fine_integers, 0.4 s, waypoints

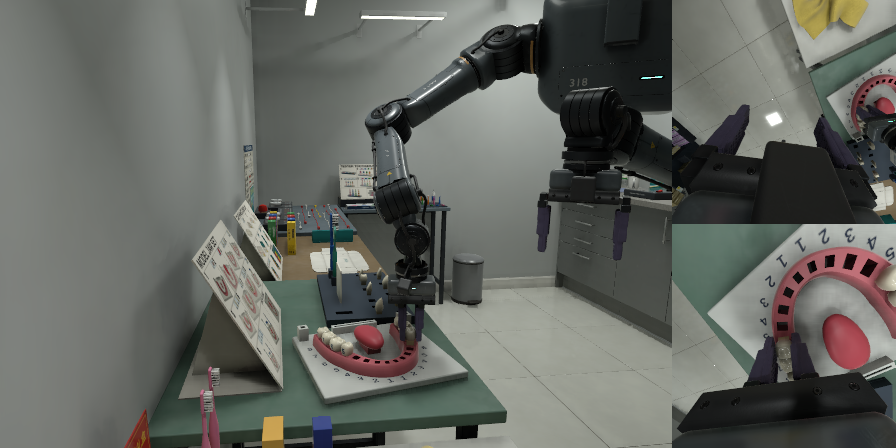R 413 -330 68, -1 0 -100, 39 -92 -1, 22. L 462 -33 299, 0 0 -100, 0 -100 0, 94. Base. Camera 1256 -13 467, -85 -50 -18, -51 86 -1
41313,-33015,6781,-30717,-6319,124,2224,46204,-3315,29903,-31414,3,2,9400,0,0,0

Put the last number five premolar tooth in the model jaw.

41238,-33037,5590,-30729,-6307,102,26,46211,-3312,29908,-31416,1,1,9400,-2,-5,0
